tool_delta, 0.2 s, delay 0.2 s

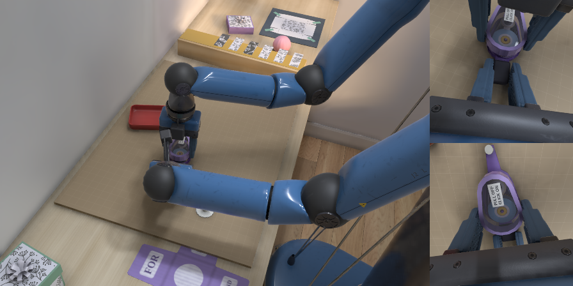R -34 767 761, 0 100 1, 99 0 -12, 56. L -39 779 705, 8 64 76, 99 0 -10, 25. Base. Camera 1629, 5 69 72, 100 -7 0

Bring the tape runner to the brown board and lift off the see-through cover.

R509527480500500500490 L500500500500499500490 B500500500
